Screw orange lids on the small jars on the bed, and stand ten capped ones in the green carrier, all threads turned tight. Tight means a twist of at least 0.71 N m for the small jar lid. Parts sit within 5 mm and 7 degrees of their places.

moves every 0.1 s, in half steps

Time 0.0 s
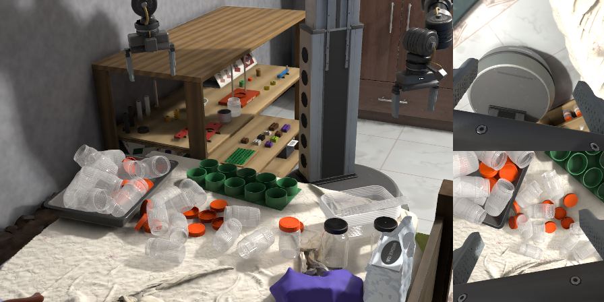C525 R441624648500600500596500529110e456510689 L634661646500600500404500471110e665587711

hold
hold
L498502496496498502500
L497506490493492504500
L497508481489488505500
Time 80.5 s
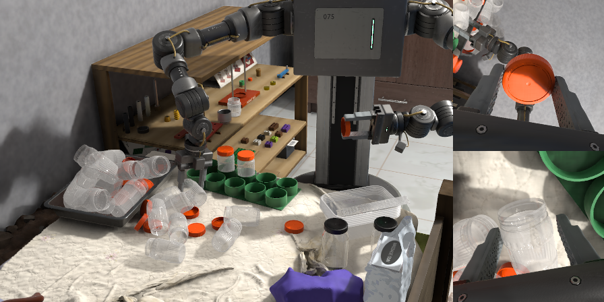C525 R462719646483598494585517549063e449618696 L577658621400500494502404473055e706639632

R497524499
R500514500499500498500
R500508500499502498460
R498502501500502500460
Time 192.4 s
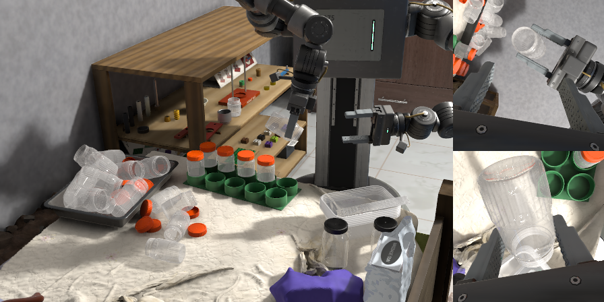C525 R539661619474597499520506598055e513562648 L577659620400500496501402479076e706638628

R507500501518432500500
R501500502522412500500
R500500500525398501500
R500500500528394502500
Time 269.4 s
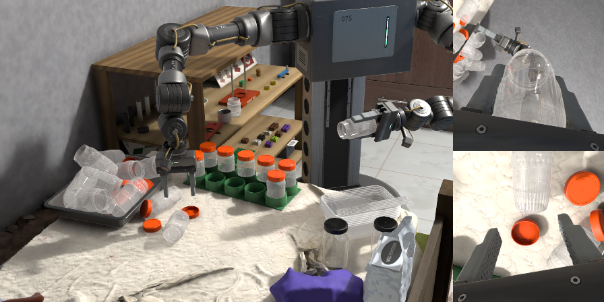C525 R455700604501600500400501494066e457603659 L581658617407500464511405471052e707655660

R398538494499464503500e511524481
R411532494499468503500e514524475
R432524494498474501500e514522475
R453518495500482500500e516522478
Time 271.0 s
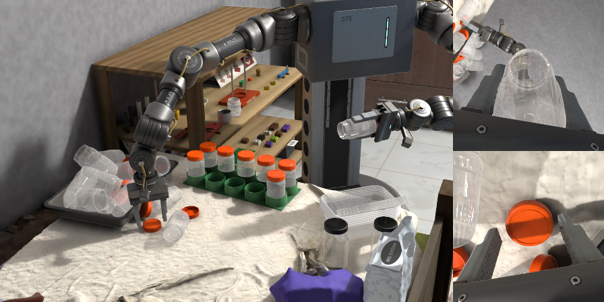C525 R436722604500600501404501471066e464618649 L581658617407500464511405471052e707655660

R500532500499500503500
hold
R502504499
hold
R500500500500500500460
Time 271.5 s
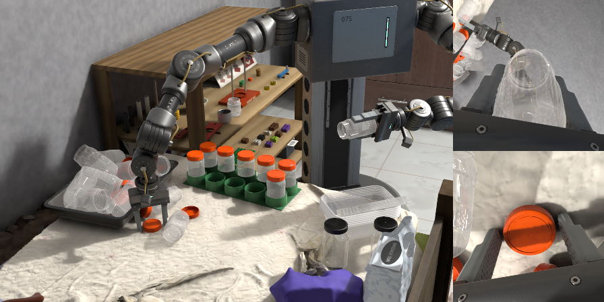C525 R436725604499600500404500471066e465621648 L581658617407500464511405471052e707655660

R500500500500500500460
R500500500500500500460
hold
R500500500500500500490
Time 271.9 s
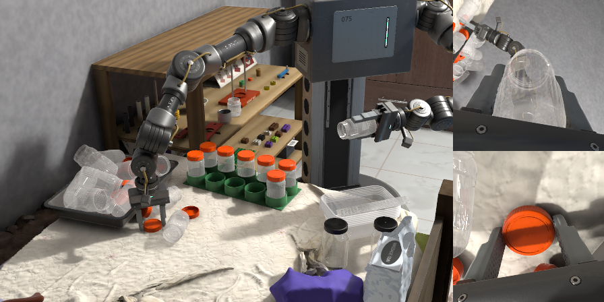C525 R436725604500600500404500471055e465621648 L581658617407500464511405471052e707655660

R500500500500500500490
R500498500500500500490
R500490500
R500478500
R500458500501500497500
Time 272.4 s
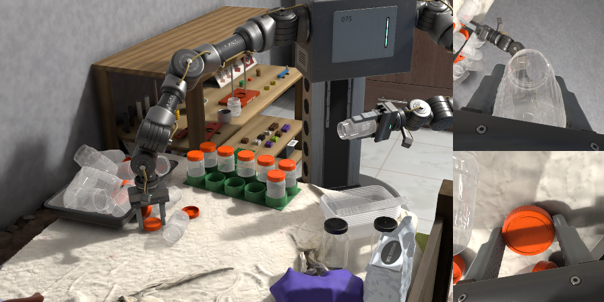C525 R436723604500600500404500471055e465620649 L581658617407500464511405471052e707655660

R503440501503498492500
R510422502506496486500
R525416501507492478500
R550420501510490470500
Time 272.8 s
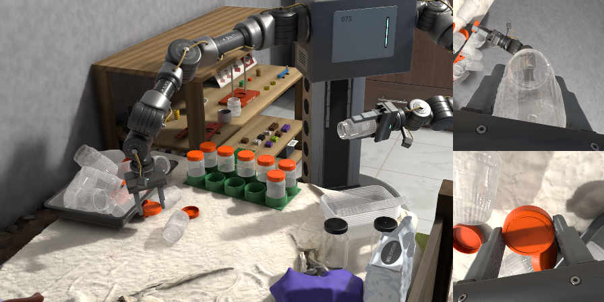C525 R438708604509600503406510468055e464612649 L581658617407500464511405471052e707655660

R573432503511490465500
R595446501512488462500
R609454503512488462500
R618458503511488461500
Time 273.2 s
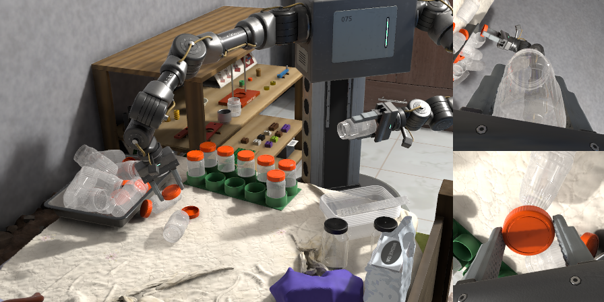C525 R456696604533594512414535463055e468608643 L581658617407500464511405471052e707655660

R620458502510488459500e517478480
R618458503509490460500e511480486
R619456504509490460500e509480491
R618456503509490460500e511482490
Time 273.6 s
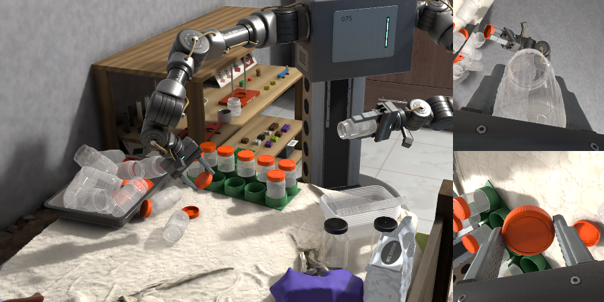C525 R480687604556580521430559459055e470604641 L581658617407500464511405471052e707655660

R616458504509490460500e511492490
R615456502506492459500e501498497
R615456502506492459500
R614454503506494459500
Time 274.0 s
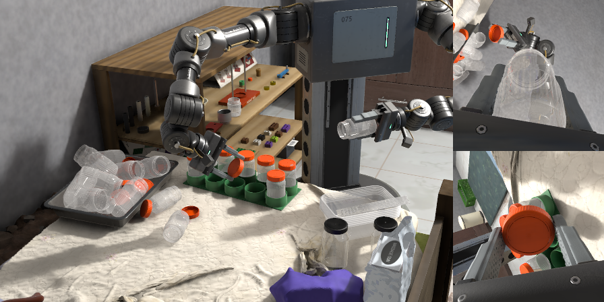C525 R503678605574560529453578459055e471602640 L581658617407500464511405471052e707655660

R614456500504494460500
R614454500503494458500
R613454501503496458500
R613454501505498457500
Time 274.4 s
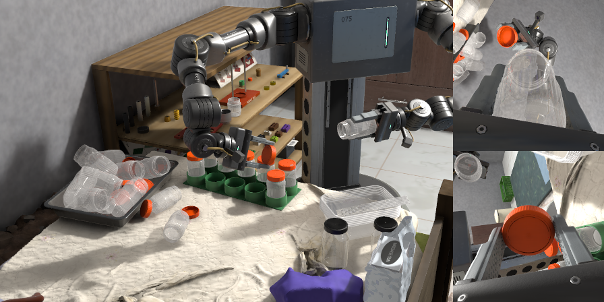C525 R527669605587536534479589460055e470609641 L581658617407500464511405471052e707655660

R608456501503498458500
R604460505502498461500
R594466508501500463500
R578476512495500464500
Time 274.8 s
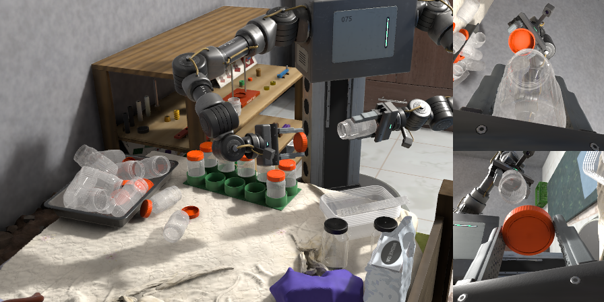C525 R548661606592511536504592461055e469624644 L581658617407500464511405471052e707655660

R556486512484500468500
R530494507460500471500 L494500496
R511498503435500470500 L484500495
R500500500414500468500 L469500489
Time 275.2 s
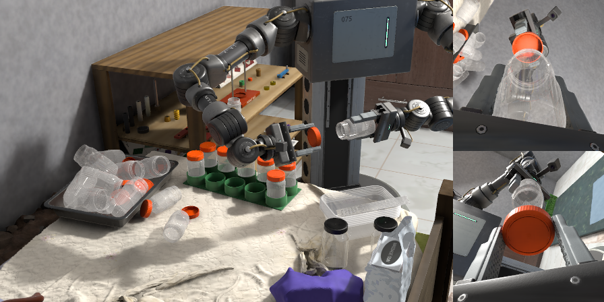C525 R556659607593500536524575438055e470630646 L580658617407500464511405471052e705656659

R500500500402500462500 L458500483
R500500500397500461500 L451500483e452498477
R501500502397500461500 L451500483
R498500501414500468500 L464498487
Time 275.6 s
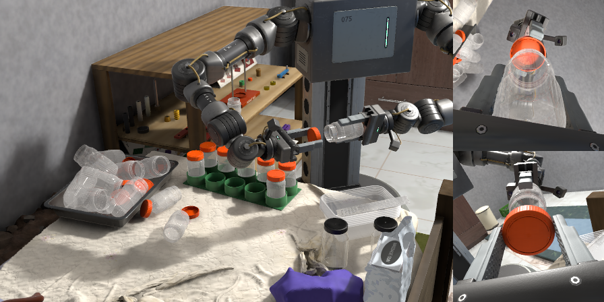C525 R556659607593501536536507407055e468627647 L570659613407500464511405471052e696656655

R500500500435500475500 L478498491
R500500500466500486500
R501500502488500495500 L497500499
hold
